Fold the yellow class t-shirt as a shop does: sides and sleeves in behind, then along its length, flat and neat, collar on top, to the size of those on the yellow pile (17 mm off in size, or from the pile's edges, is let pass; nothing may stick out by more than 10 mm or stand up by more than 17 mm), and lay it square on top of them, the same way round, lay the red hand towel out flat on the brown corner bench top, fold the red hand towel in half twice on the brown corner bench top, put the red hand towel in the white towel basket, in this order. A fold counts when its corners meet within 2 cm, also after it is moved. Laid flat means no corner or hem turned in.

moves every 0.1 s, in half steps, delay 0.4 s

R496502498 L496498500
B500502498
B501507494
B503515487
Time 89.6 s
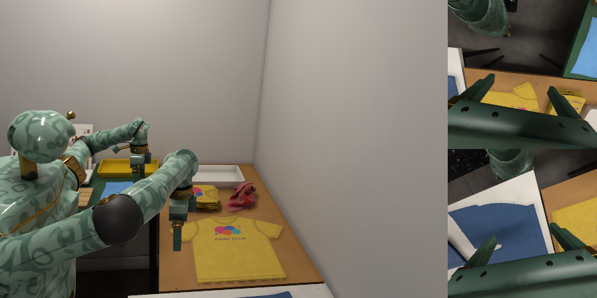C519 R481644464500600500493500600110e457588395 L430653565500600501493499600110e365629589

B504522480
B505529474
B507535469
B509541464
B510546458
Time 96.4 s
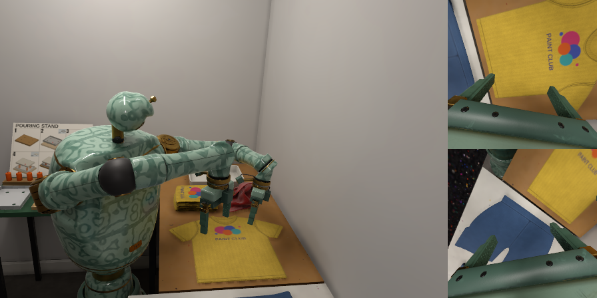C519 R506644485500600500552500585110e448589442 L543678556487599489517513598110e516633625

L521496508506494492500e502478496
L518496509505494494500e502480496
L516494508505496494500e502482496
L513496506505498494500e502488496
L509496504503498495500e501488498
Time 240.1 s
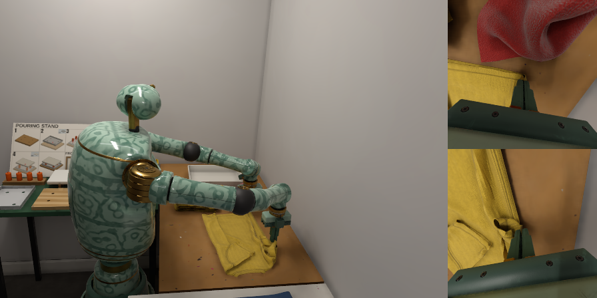C519 R567710565500600500596500528003e526634508 L546710632507600502596493525001e472645642

R487480496500500496500 L489484499502496496500
R487480496501500494500 L487482498502496496500
R486480497501500494500 L487484498500498496500
R486484497503500495500 L487486498500500496500
R484488496502502496500 L487490498501500494500
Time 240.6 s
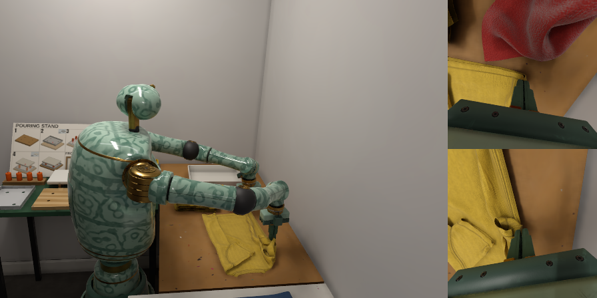C519 R565706564503600500596498529003e526632506 L545708632509600501596491527001e470645646

R486488497500502496500 L488490496501500494500
R486488497501500494500 L487492496501500494500
R485490495501500494500 L486492497501500494500
R483492494500500496500 L486492497501500494500
R483492494500500496500 L487494496501500494500
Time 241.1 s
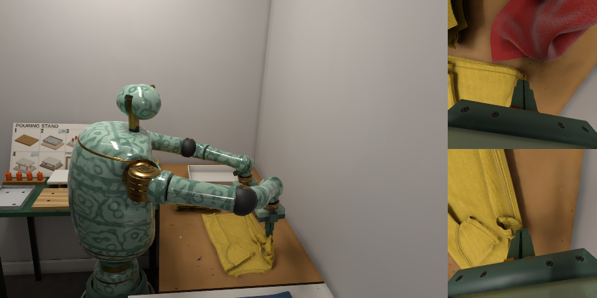C519 R561702564508600502596492528003e526630500 L542704631514599503595486528001e467645653

R482492496501500494500 L486494497502500492500
R482494496501500494500 L485494495502500492500
R483496494501500494500 L484496496502500492500
R484496496503500495500 L487498496502500492500
R484498496503500495500 L487498496502500492500
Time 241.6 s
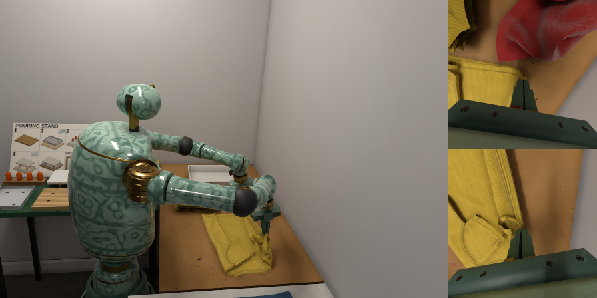C519 R557700562513599502595487528003e526628496 L538703630520598504594480528001e463645659

R482500496501500494500 L486500497502498492500
R480504495501500494500 L486502497502498492500
R480506495501500494500 L484504496503500490500
R479508492501500494500 L484508496501500489500
R479508494501500494500 L485508495501500489500
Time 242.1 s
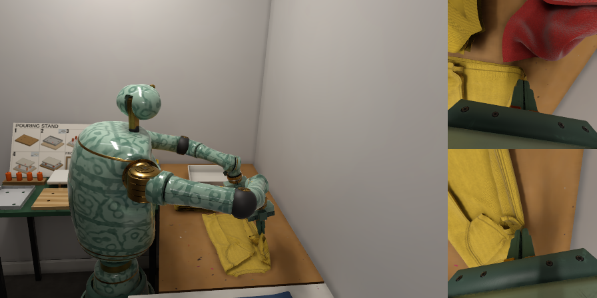C519 R552699561519598504594481528003e525627491 L534703629528596506592472528001e458646665

R480510495501500494500 L487508496503500490500
R482510496501502494500 L487508496502500492500
R484510496501502494500 L488510496502500492500
R487510496501500494500 L489508499502500492500
R487512496501500494500 L490510497502500492500
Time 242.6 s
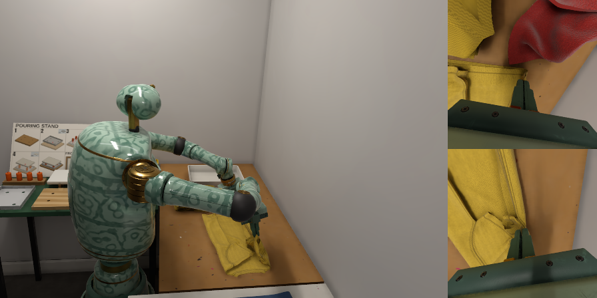C519 R547701560524597505593476528003e525628488 L530704628536593507589463528001e454648668

R487514496501500494500 L490512497501500494500
R488516496501500494500 L490514497501500494500
R489518499501500494500 L492514498501500494500
R489520499501500494500 L493516496501500494500
R490520497501500494500 L493514496501500494500
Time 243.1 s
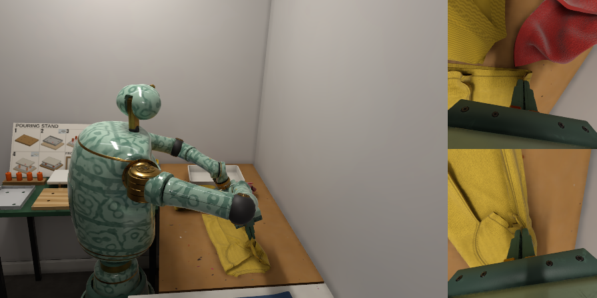C519 R543705559529595505591470527003e524630487 L527707627543590508586457527001e451651670

R490518497501500494500 L494512499
R492516498503500495500 L494512499502500496500
R495510497502500496500 L496508500
R496506498 L496504498501500498500
L498502499
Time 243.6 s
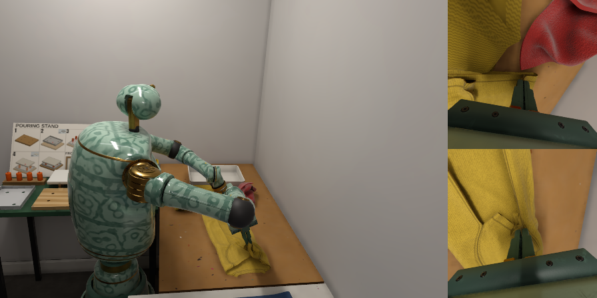C519 R540710558535593506589464527003e524634487 L525712626548588509584452526001e448655670

hold
hold
hold
hold
R498500499
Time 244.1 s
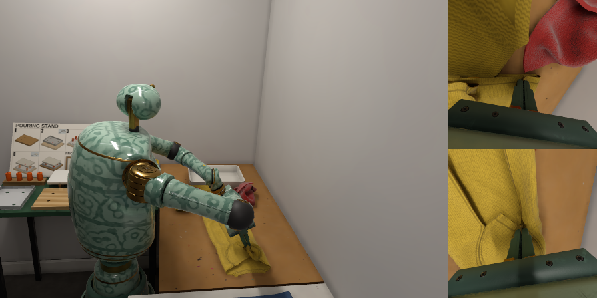C519 R540712558537593507589463527003e523635487 L525713626549587509583450526001e447656670

R498502499 L496500500
R495504497 L494500499
R493504496 L492502498
R493502496 L493502496
R494502499500500500510 L493500496500500500512
R494500499 L492498498
R492498498500500500513 L492498498500500500504
R493498496 L492498498
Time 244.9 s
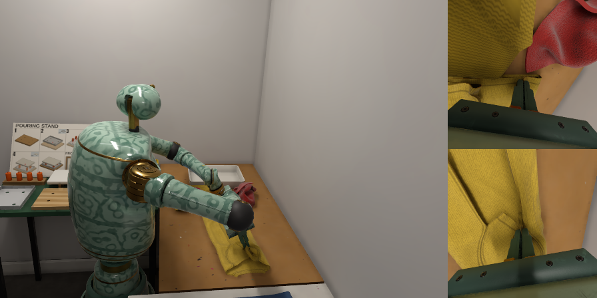C519 R539713557537593507589463527003e523635486 L523714626549587509583450526001e446657670

R493498496 L493498496500500500503
R490496497499500502500 L491498496
R488494496498500504503 L489496495
R487492496499500506500 L488494496499500502500
R485490495500500509500 L487494494497500505500
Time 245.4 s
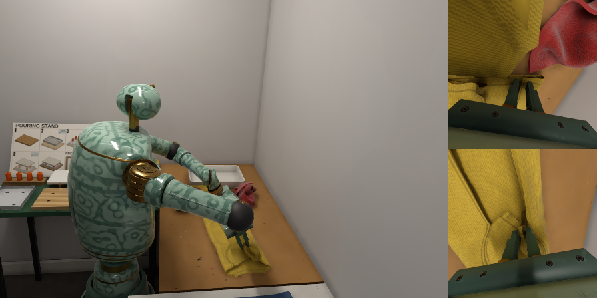C519 R537713557536593507589463527016e523635486 L521714625549587509583450526019e446657671

R488488496499500511500 L487492494499500506500
R492488498496500512503 L487490494499500506504
R496484498496498513500 L487486494497498510500
R498480499497498514500 L487482494496496513500
R500474500497498514500 L487474491494492517500
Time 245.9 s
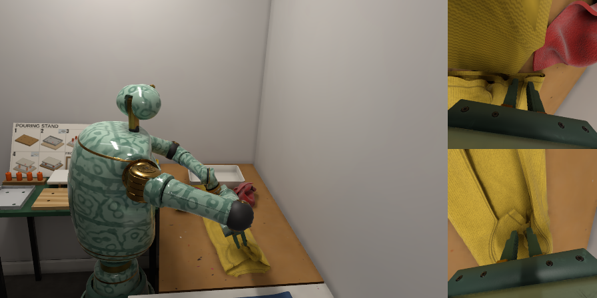C519 R534711556531595506591468527019e523634485 L519713624547588508584453527019e445656671

R500470500496496516503 L485466490492488521500
R502468501496494516500 L486462493491486522500
R502468501496494516500 L486462493491486522503
R502468501497496514500 L487464494492486521500
R500472500496496512500 L490468493493488519500
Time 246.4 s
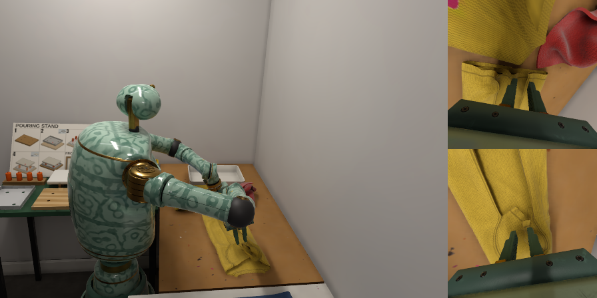C519 R533705556517598503594483530025e524630484 L515707622534594507588466534023e449651671

R502478501497496510500 L491476496495490515500
R500486500499498506500 L495484497497494510500
L496492498499498506500
R498498499499500502500
hold
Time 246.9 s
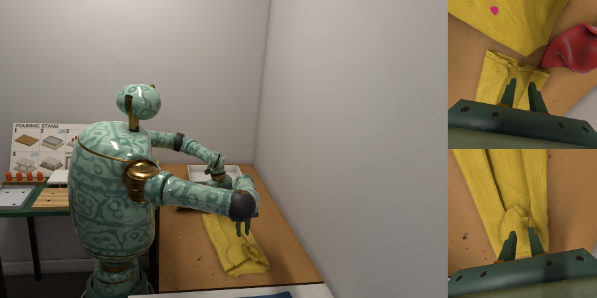C519 R534698556505600501594495535025e524626485 L512698620516599503587484547026e454643670

hold
R502502501
R504506504500500500497
R508512506500502500500
R511518510499502502497
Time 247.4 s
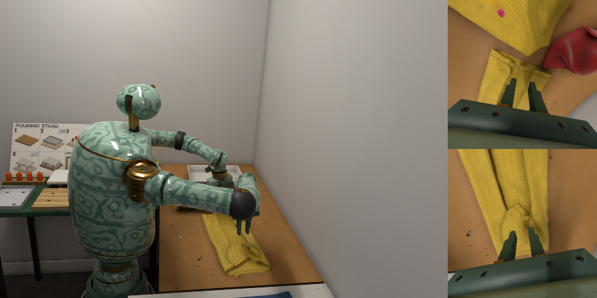C519 R534697556503600500594497535025e524625485 L512697620514599502587487548026e455642670

R513522511499502502500
R514524512501504503497
R514526512
R513526511499502502500
R510526507
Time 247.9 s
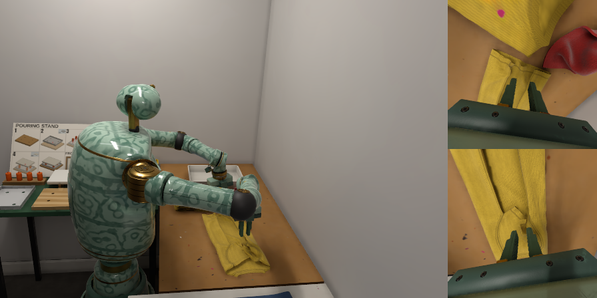C519 R536700558502600500594498534019e525627488 L512697620514599502587487548026e455642670

R506524505
R504526502
R500526500
R498526499
R500526500502500501497
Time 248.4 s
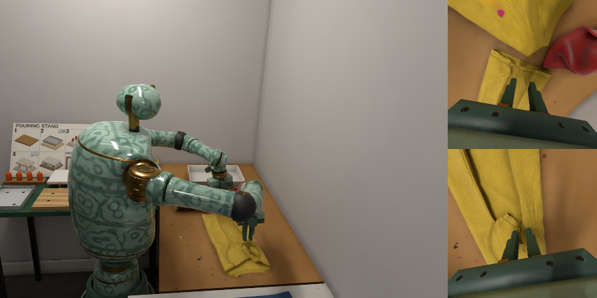C519 R540708560500600499595500532016e525631492 L512697620514599502587487548026e455642670

R500520500502500501508
R498514499500500500490
hold
hold
R498492499500500500511
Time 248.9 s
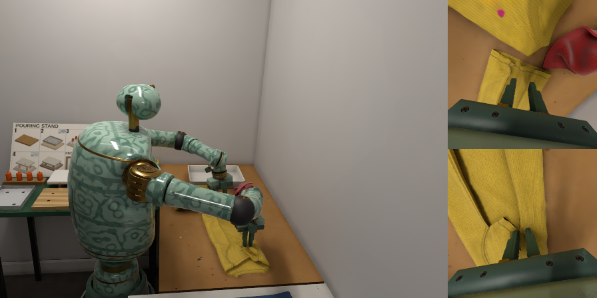C519 R540715561500600500595500532014e525636494 L512697620514599502587487548026e455642670

R498480499
R500472500
R499470497
R504476484
R511486470
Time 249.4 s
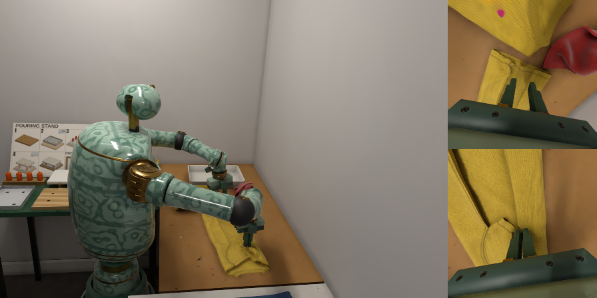C519 R540714560500600500595500532014e525635493 L512697620514599502587487548026e455642670

R512494461
R512498466
R508504479
R502514492
R498524499
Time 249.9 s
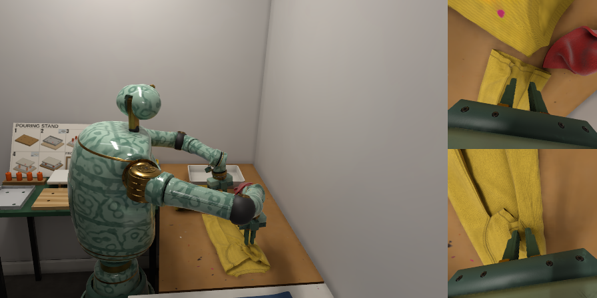C519 R541709556500600500595500532014e525632490 L512697620514599502587487548026e455642670

R500528500
R500526500
R500518500
R498510499
R498502499
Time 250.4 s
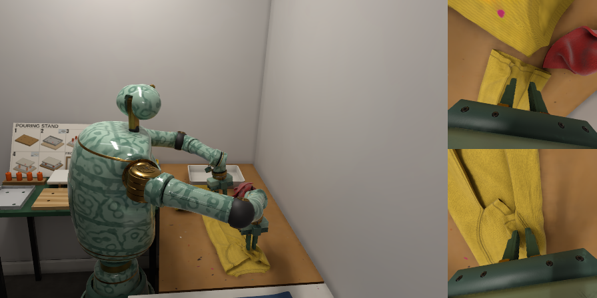C519 R543713552500600500595500532014e524633487 L512697620514599502587487548026e455642670

R498490499
R500480500
R500472500
R499468497
R505476485
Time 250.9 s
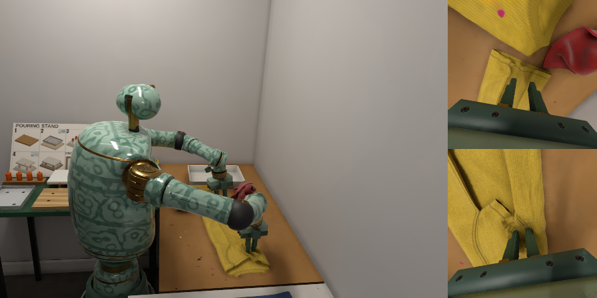C519 R543715552500600500595500532014e524635487 L512697620514599502587487548026e455642670

R512488470
R514494462
R513496464
R509504478
R504514493
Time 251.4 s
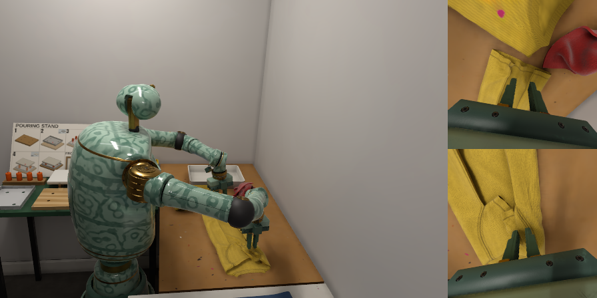C519 R544709550500600500595500532014e524632485 L512697620514599502587487548026e455642670

R500524500
R500528500
R498526499
R497518501
R497510501
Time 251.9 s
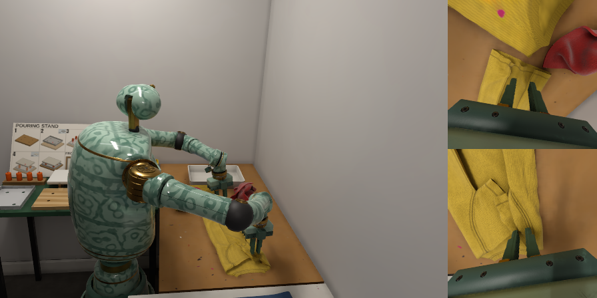C519 R547712544500600500595500532014e522632481 L512697620514599502587487548026e455642670

R498502499
R498490499
R500480500
R500472500
R497466501
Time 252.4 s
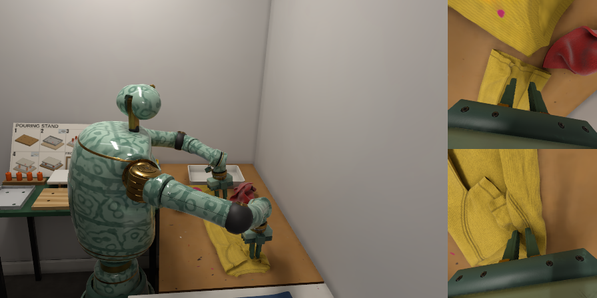C519 R546716545500600500595500532014e522634481 L512697620514599502587487548026e455642670

R494464504
R489468508500500500504
R482468518501500498500
R474470525499498497504
R469470527499498497500
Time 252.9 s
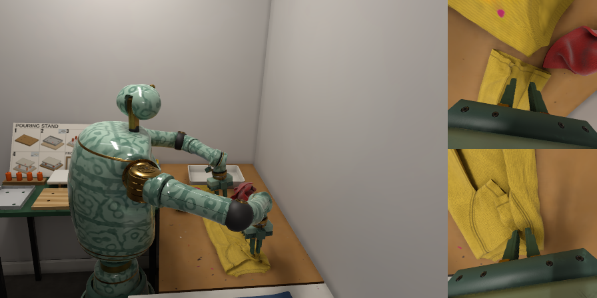C519 R546710545500600500595500532014e522632480 L512697620514599502587487548026e455642670

R468472529501496498503
R468474529501496498500
R471478526501498498500
R479484521
R485490513
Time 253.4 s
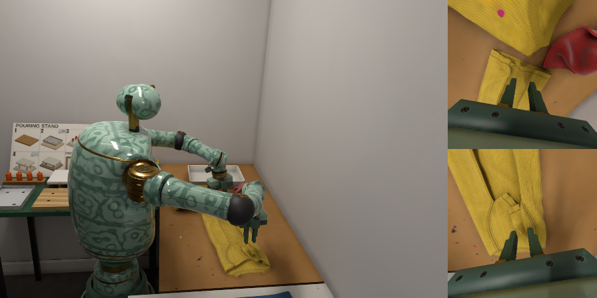C519 R539701551502600500594498534025e523627482 L512697620514599502587487548026e455642670

R493494505500500500500
R497498501
hold
hold
R499500493500500500503 L500500500500498500500
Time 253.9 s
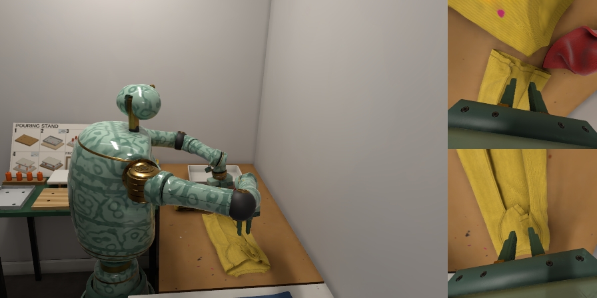C519 R534697556503600501594497535025e524626485 L512697620514599502587487548026e455642670

R501502485500500500505 L498500499500494500500
R503504475 L496500498497492501500
R506508465499502502503 L495500497497488501500
R508510457 L492500498497484501500
R508512453501502503503 L490502497497482501503
R507512450500502504500 L491502496495478502500
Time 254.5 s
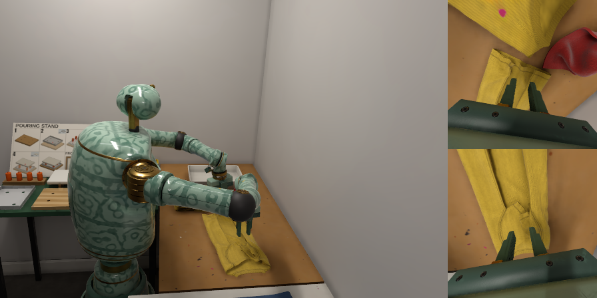C519 R535697554503600501594497535030e524625484 L512697620514599503586487550026e455642670

R507512450 L491502496495474502500
R508512457499502502500 L490502497495472502500
R505514462500502500503 L488502496494472504500
R505514467500502500500 L487504496494470504500
R505514471498502499500 L487504496494468504503
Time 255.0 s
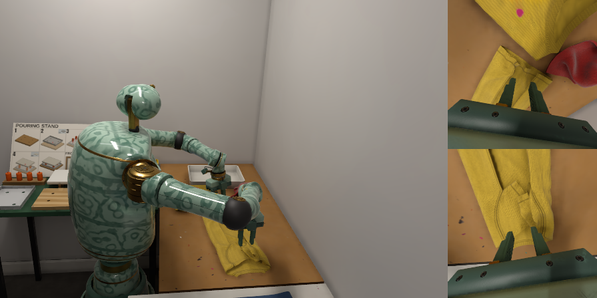C519 R537700541500600500594500533036e520626474 L510698619512599501576490564029e454642671

R503516475498504499500 L487504496494466504500
R501518476 L487502496494466504500
R503518477500502500500 L487502494493466505500
R503518481 L486504493493464505500
R501518485500502500500 L485504495493464505500
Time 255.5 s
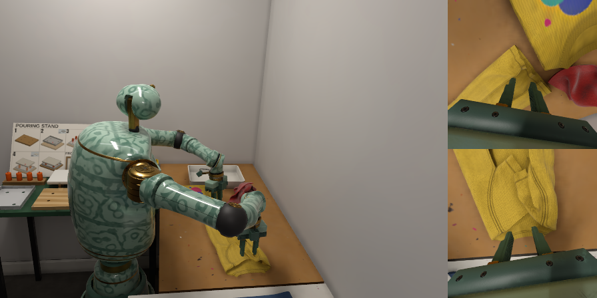C519 R539705532500600500595500531039e517628467 L507699618510599498554496584032e453641672

R500518491 L487504496496466504500
R500518496 L487502496496466504503
R501518498 L487502494495468506500
R500518500 L487504496495470506500
R499516502 L488504496496470504500
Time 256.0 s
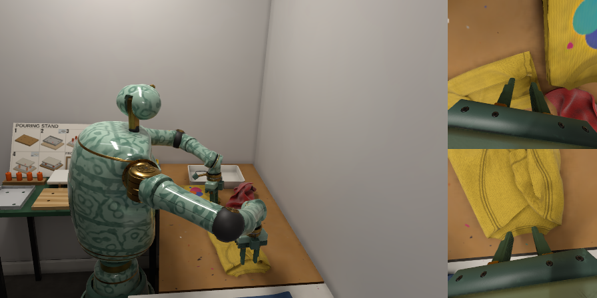C519 R539710527500600500596500529039e515630464 L503700617507600495523503597032e452641673

R498514499 L488502496496472504500
R498512499 L489502495496474504500
R500510500 L491502496497478505500
R500508500 L493502496498480504500
R498506499 L493502496498482504500
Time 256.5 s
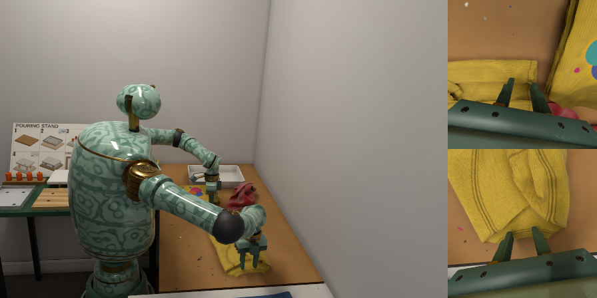C519 R539715527500600500596500529039e515632464 L500702615505600492491508599035e451640674

R497506501 L492502498498486504500
L496500500499492502500
R498506499 L498500499500496500500
L498500499500498500500
hold
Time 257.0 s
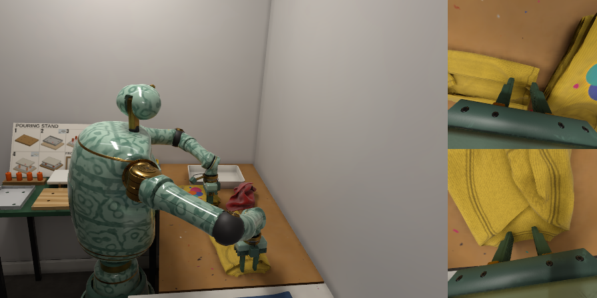C519 R539717527500600500596500529039e515633465 L498702614503599490473510596035e451640674

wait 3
R498504499
R499504497
R500504496
R502504492
R503504486
R504504484
R504504484
